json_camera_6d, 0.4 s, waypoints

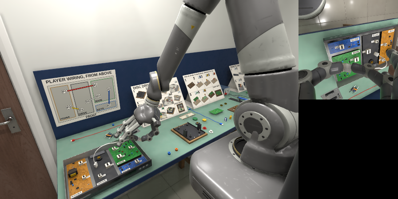R -47 181 664, -31 91 28, -89 -18 -42, 15, tips 0 -22 159, 30 94 176, 0 16 160, -30 95 176. Base. Camera 1380, -5 -93 -37
{"arm": {"position": [-0.047, 0.181, 0.664], "rotation": [0.337, 0.378, -0.862, -0.888, -0.178, -0.425], "gripper": 0.015, "thumb": [0.000, -0.022, 0.159], "index": [0.030, 0.094, 0.176], "middle": [0.000, 0.016, 0.160], "ring": [-0.030, 0.095, 0.176]}, "base": [0.000, 0.000, 0.000]}

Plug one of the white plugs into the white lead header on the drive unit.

{"arm": {"position": [0.021, 0.222, 0.696], "rotation": [0.351, 0.339, -0.873, -0.885, -0.186, -0.428], "gripper": 0.001, "thumb": [0.000, -0.015, 0.155], "index": [0.030, 0.095, 0.176], "middle": [0.000, 0.005, 0.155], "ring": [-0.030, 0.095, 0.176]}, "base": [0.000, 0.000, 0.000]}
